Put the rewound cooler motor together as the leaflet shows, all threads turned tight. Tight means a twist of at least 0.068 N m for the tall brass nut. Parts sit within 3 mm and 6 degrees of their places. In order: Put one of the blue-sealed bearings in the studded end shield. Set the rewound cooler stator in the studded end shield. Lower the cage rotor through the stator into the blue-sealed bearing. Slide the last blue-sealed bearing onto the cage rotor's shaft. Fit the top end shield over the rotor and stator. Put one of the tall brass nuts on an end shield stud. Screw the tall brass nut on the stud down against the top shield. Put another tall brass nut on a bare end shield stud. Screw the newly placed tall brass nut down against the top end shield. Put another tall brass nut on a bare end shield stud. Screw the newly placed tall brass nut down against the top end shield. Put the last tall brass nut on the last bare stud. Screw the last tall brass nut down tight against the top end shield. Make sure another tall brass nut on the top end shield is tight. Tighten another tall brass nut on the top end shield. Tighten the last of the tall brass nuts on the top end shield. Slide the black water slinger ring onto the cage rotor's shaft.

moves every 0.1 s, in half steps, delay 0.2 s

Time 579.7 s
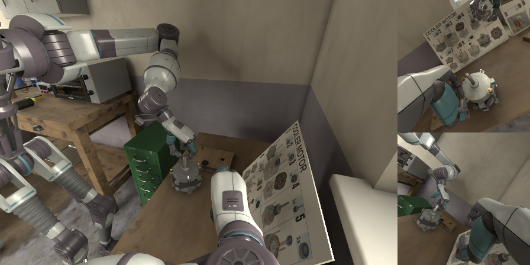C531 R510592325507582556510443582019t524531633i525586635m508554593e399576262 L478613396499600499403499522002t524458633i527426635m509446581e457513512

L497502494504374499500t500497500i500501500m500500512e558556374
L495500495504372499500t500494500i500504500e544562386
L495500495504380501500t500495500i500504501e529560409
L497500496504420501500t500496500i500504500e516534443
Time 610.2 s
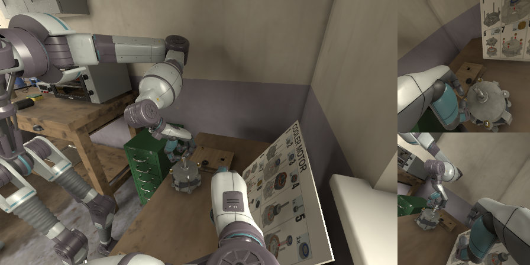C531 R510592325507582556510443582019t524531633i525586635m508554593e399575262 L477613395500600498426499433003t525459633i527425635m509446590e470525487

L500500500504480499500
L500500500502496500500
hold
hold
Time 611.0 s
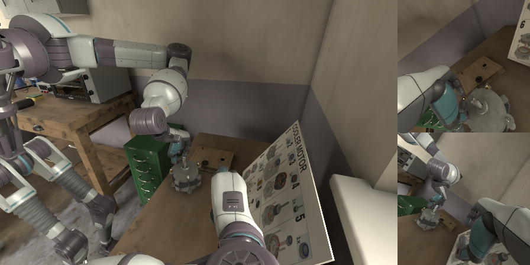C531 R510592325507582556510443582019t524531633i525586635m508554593e399575262 L476614395500600500455500411003t525459633i527425635m509446593e473532478

Lt500497500i500499500
L498500498500502500500t500501500i500501500
L500502500500512500500t500498498i500503498m500500498
L500502500500532500500t501498498m500500496
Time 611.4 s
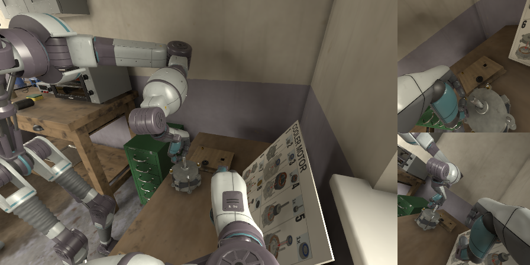C531 R510592325507582556510443582019t524531633i525586635m508554593e399575262 L476613395500600500456500410000t524455634i527430636m509446593e474530477

L502500502500570500500i501504498e491464538
L503500504498604500500t501497499i501505499m500500496e480446568
L503500504498622500500i501505498m500500496e467436592
L503500504498626500500t500496498i501505498m500500496
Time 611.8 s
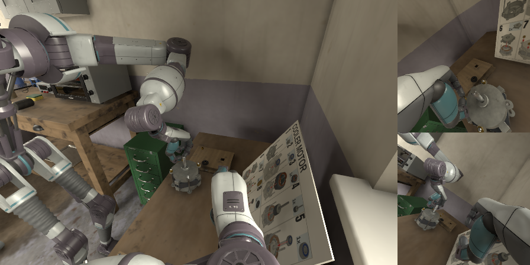C531 R510592325507582556510443582019t524531633i525586635m508554593e399575262 L476614395500600500436500423000t524454633i527429635m509446590e473527480

L502500502498622500500i501506497m500500496e439452620
L502500502498618500500t500495498e432454617
L500500502496614501500t501494498i501507497m500499497
L500500502496610501500t501494497m500499497e439456582
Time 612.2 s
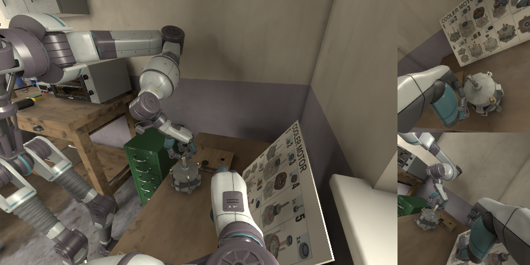C531 R510592325507582556510443582019t524531633i525586635m508554593e399575262 L477614395500600501400500509000t524454633i527430635m509446584e465515500

L502500502496588501500t501497498i501504498m500500499
L502500502496548501500t499500500i500501500m500501502e477482526
L500502500496510501500t499501500i500499500
L500502502498484502500t500501500
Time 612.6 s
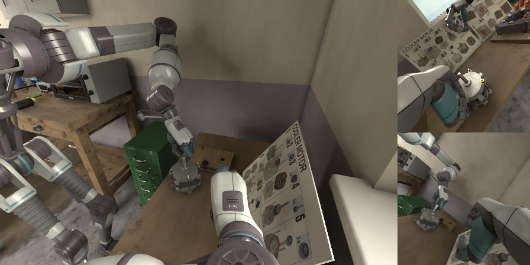C531 R510592325507582556510443582019t524531633i525586635m508554593e399575262 L478613395501600501428500570000t525454633i527430635m509445582e454506515

L498502502500458502500t500502500i500498500
L498500500500424500500t500502500i500498500
L496500499500400498500t500503500i500497500e548548438
L496500499500386498500i499497500e565544406
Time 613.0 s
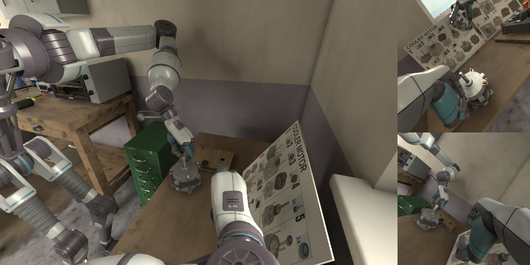C531 R510592325507582556510443582019t524531633i525586635m508554593e399575262 L478614396499600500417499556000t524456633i527428635m509446584e454509516

L495500497502380498500t500502500m500500504e572546382
L495502497504376499500m500500507e568552373
L497500494504374499500t500498500i500502500m500500508e557558376
L497502494504374499500t500495500i501505500e542562387
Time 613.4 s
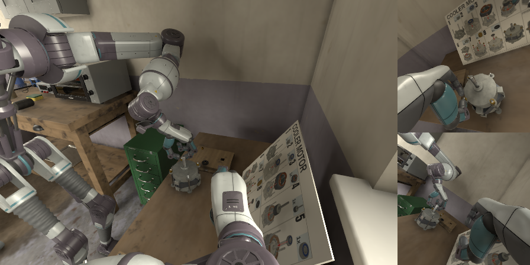C531 R510592325507582556510443582019t524531633i525586635m508554593e399576262 L477614396500600498402499479002t524458633i527425635m509446586e464519501

L497500494506380499500i501505500
L497500496506420501500t500501500i500505500e516536441
L500502498504466501500i501505500e510502470
Lt501500499i500501499e508480487
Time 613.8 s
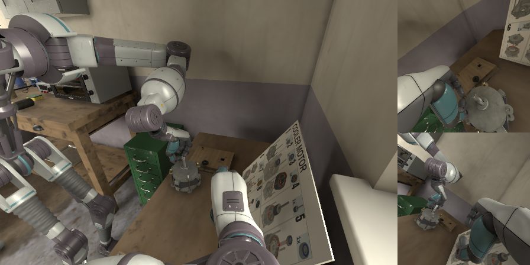C531 R510592325507582556510443582019t524531633i525586635m508554593e399575262 L476614395500600499450499413000t523455633i527430636m509446593e472531481

L500500500502504500500t501496499i501503498m500500498e507476491
L500500498500514500500m500500496e504478497
L500500500500530500500t500495498i500504498
L502502502500568500500t501495498i501505498m500500496e493466535
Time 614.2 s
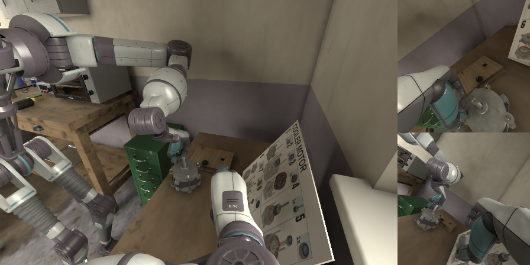C531 R510592325507582556510443582019t524531633i525586635m508554593e399575262 L476614395500600500455500411000t524457633i528431635m509446592e474529477

L503500504500602500500t501494498m500500496
L503500506500614500500i501506497m500500496
L503500506498610500500t502493497m500500496
L503500504498610500500t501492496i501507496m500500496e444462613
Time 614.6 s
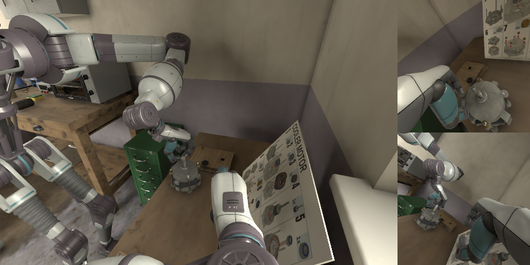C531 R510592325507582556510443582019t524531633i525586635m508554593e399576262 L476614395500600501416500446000t524456633i528431635m509446586e472522483

L503502504498612500500e436456615
L503502504498612500500t501491496i501507497m500499497
L503500504496610501500e434458590
L503502504496602501500t500494497i501505498
